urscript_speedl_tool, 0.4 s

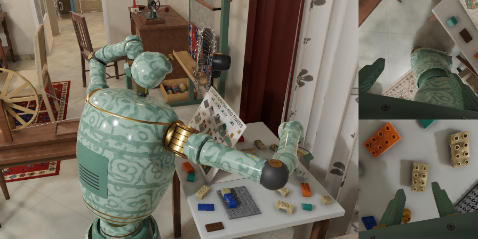R 406 855 1055, -1 100 -1, -50 -2 -87, 45. L -203 630 1423, 0 100 0, 76 0 -65, 110. Base. Camera 932, -1 49 87, 100 1 0

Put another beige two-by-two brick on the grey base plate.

speedl(in_tool([0.216, -0.043, 0.012, 0.00, 0.00, -0.81]), a=5) # right
rq_move(150) # right
speedl(in_tool([0.000, 0.000, 0.000, 0.00, 0.00, 0.00]), a=5) # left
rq_move(0) # left
set_base([0.000, 0.000, 0.000])
